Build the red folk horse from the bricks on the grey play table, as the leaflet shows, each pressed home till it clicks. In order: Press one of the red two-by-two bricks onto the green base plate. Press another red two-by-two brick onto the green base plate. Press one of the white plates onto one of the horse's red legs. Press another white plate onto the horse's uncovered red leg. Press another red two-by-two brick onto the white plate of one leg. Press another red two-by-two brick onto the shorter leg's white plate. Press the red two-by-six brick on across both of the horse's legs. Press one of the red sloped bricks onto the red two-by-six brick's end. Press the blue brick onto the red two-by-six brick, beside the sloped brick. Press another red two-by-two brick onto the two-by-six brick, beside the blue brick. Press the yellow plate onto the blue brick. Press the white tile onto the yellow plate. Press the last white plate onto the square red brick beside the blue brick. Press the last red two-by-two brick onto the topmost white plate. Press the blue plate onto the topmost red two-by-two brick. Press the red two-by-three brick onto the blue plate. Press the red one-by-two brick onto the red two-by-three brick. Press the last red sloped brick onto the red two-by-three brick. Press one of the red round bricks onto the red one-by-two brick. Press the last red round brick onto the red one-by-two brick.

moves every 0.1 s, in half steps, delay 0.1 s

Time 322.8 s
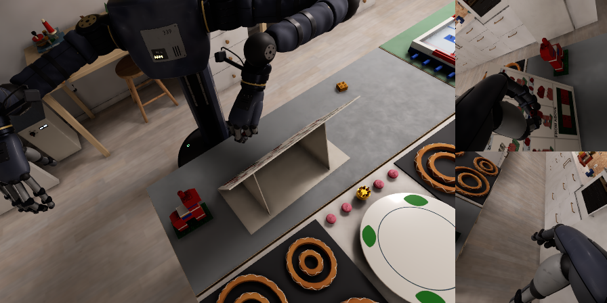C556 R371617317500600500530500404096t515488623i521606624m504606625r487607622l472604602e315611387 L479642354501600502550498587007t515466624i524444625m506444625r490457556l478458551e554603423

L422510430498506500500
L422512430498506500500
L424514430498506500500
L426516430498504500500
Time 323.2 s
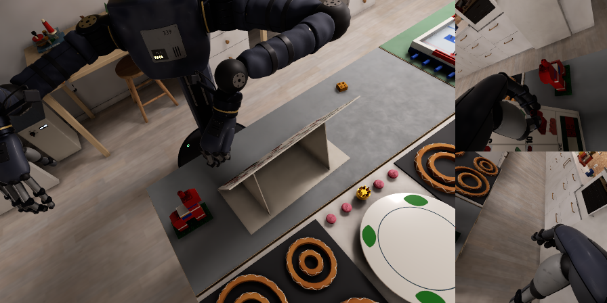C556 R371617317500600500530500404096t515488623i521606624m504606625r487607622l472604602e315611387 L460645336501600501555498584007t515466624i524444625m506444625r490457556l478458551e541602403

L426518430498504500500
L424520432500504500500e426500436
L431520437500504500500
L440516446498504500500
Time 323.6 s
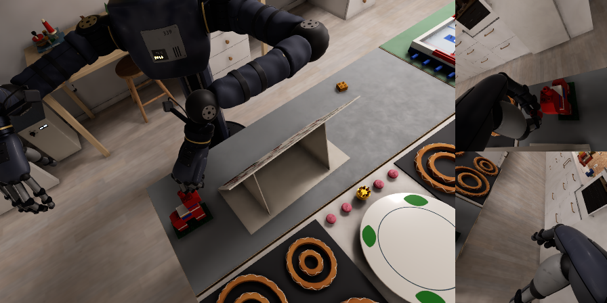C556 R371617317500600500530500404096t515488623i521606624m504606625r487607622l472604602e315611387 L444650322501600502557498582007t515466624i524444625m506444625r490457556l478458551e525602388

L459514463
L477512481498502500500
L491508493
L498506500
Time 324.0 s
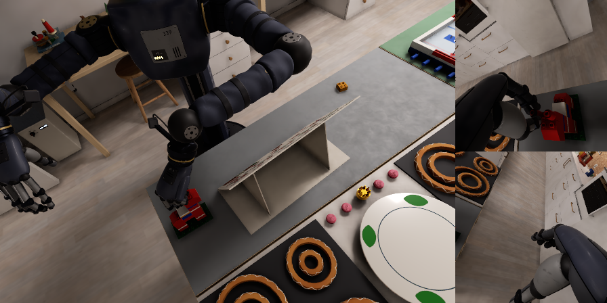C556 R371617317500600500530500404096t515488623i521606624m504606625r487607622l472604602e315611387 L439652318501600501558498581007t515466624i524444625m506444625r490457556l478458551e518604384

Lt499487496m500508496
L502502500
L500502500
hold
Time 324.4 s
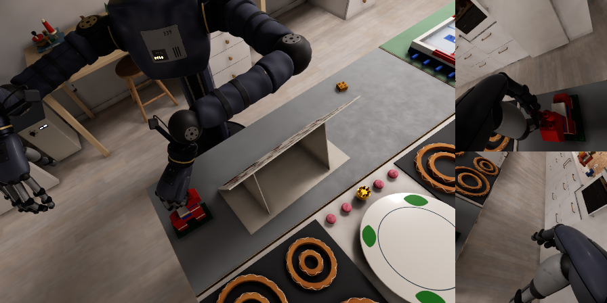C556 R371617317500600500530500404096t515488623i521606624m504606625r487607622l472604602e315611387 L439653318501600501558498581007t514467624i524445625m507444625r490457556l478458551e518605384

hold
hold
L501502504496500501500
L499504508492500501500
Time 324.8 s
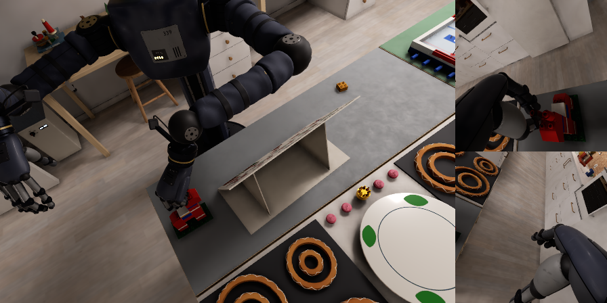C556 R371617317500600500530500404096t515488623i521606624m504606625r487607622l472604602e315611387 L439653318501600500558500581007t514467624i524445625m507444625r490457556l478458551e518605384

L499504508492500501500
hold
L500502502
L500504502
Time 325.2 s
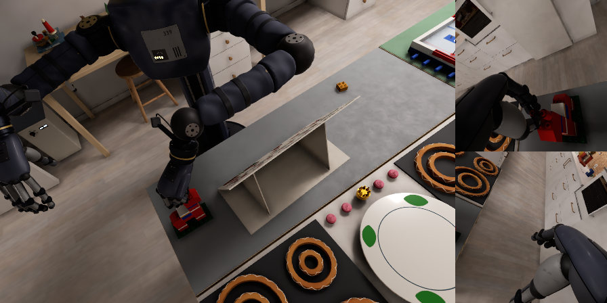C556 R371617317500600500530500404096t515488623i521606624m504606625r487607622l472604602e315611387 L438654319501600496558503581007t514467624i524445625m507444625r490457556l478458551e520605385

L500506500
L500508500
L500508502t501487496m499509496
L500510502500500498500
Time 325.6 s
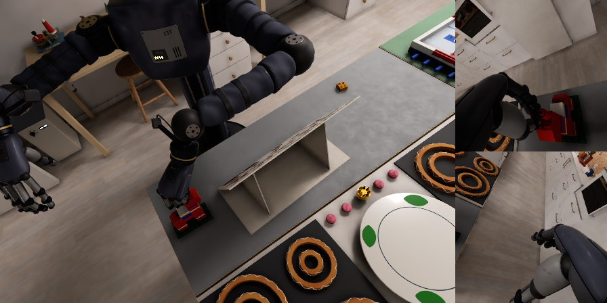C556 R371617317500600500530500404096t515488623i521606624m504606625r487607622l472604602e315611387 L438654319500600496558503581007t514467624i524445625m507444625r490457556l478458551e520606385

L500512500
L500512500
hold
hold
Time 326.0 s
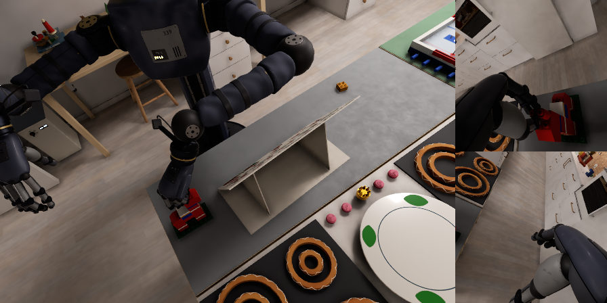C556 R371617317500600500530500404096t515488623i521606624m504606625r487607622l472604602e315611387 L438655319501600496558503581007t514467624i523445625m506444625r490457556l478458551e520606385

L500506500
L500504500
L500504500
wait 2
Lt501493498i499503499m500505498
Lt500499500i500501500m500501500
Lt500501500i500498500m500499500
L500502502t500503500i500497500m500497500
Lt500503500i500496500m500496500
L500502500t500508500i500490500m500489500r500501502l500501501
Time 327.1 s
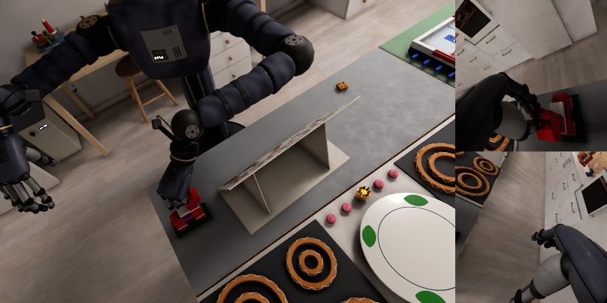C556 R371617317500600500530500404096t515488623i521606624m504606625r487607622l472604602e315611387 L438655319501600496558502581015t514470624i524441625m506440626r490457556l478458551e520606385

Lt500515500i500482500m500482499r500500504l500501504
Lt500521500i500478501m500478500r500501504l500501503
Lt501516500i500481500m500483500l501501505
Lt501509500r500503504l500500503
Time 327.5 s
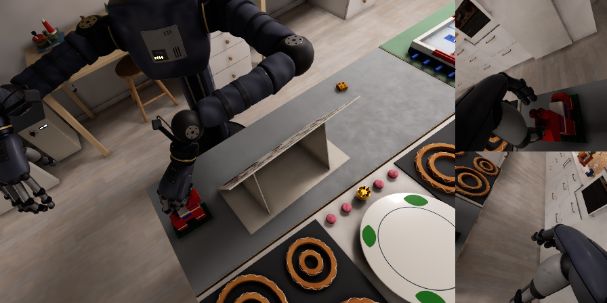C556 R371617317500600500530500404096t515488623i521606624m504606625r487607622l472604602e315611387 L438655319501600496558502581055t515489625i524419626m506418625r490458560l478460555e520606385

Lr500502504l500500503
Lr500501504l500500502
Lr500500502
Lr500500502
Ll501500501
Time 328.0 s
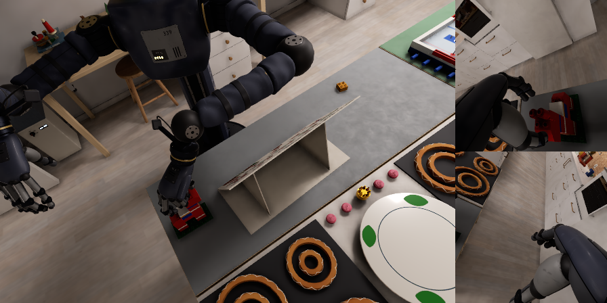C556 R371617317500600500530500404096t515488623i521606624m504606625r487607622l472604602e315611387 L438655319501600496558502581062t515492624i524415625m506415625r490460566l478460559e520606385

L500498500
L500488502l501501501
L500470502
L506458515500498502500e509472507
L512452543502494502500
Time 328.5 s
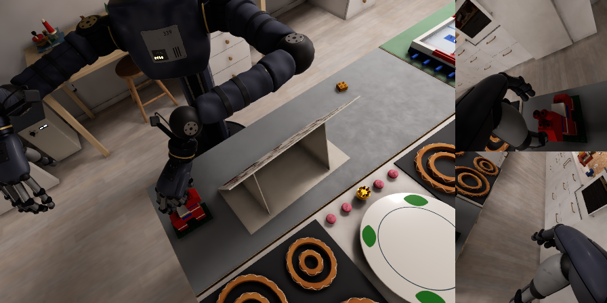C556 R371617317500600500530500404096t515488623i521606624m504606625r487607622l472604602e315611387 L439650320501600496558503582062t515492624i524415625m506415625r490460566l479461560e521603386

L522458568504492501500
L526472585504492501500
L526482587504492501500
L523490580504492499500
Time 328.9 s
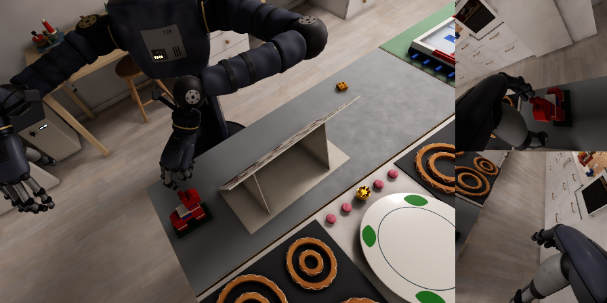C556 R371617317500600500530500404096t515488623i521606624m504606625r487607622l472604602e315611387 L444643337500600498552501585062t515492624i524415625m506415625r490460566l479461560e530599393

L519494562504494499500
L512496543e519488520
L508498525502498500500e512490512
L504500512
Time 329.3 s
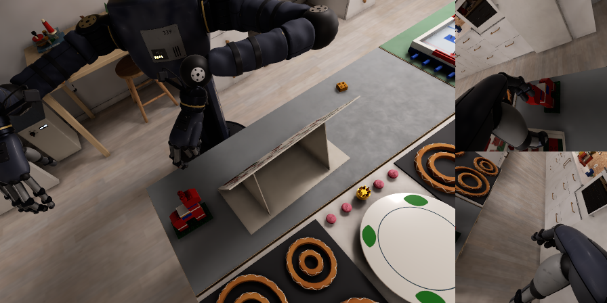C556 R371617317500600500530500404096t515488623i521606624m504606625r487607622l472604602e315611387 L447642348500600500550500587062t515492624i524415625m506415625r490460566l479461560e535598397

hold
hold
hold
hold
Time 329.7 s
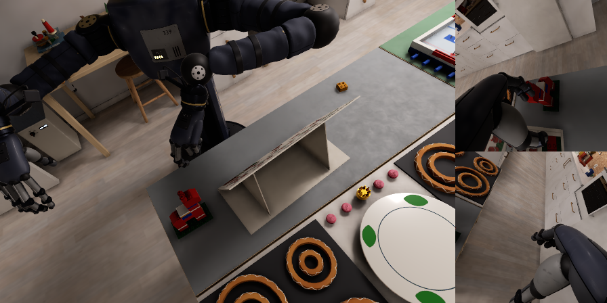C556 R371617317500600500530500404096t515488623i521606624m504606625r487607622l472604602e315611387 L447642348500600500549500587062t515492624i524415625m506415625r490460566l479461560e535598398

hold
hold
hold
hold
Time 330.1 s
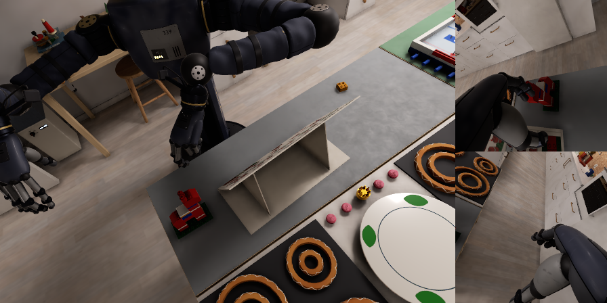C556 R371617317500600500530500404096t515488623i521606624m504606625r487607622l472604602e315611387 L447642348500600500549500587062t515492624i524415625m506415625r490460566l479461560e535598397

done
